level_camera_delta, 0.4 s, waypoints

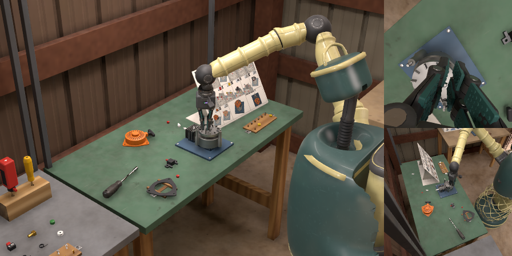R 63 1133 1985, 1 100 1, -100 1 2, 10. Base. Camera 1279, 0 50 86, 100 0 0

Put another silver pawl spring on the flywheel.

R501507501500500501490 B500500500
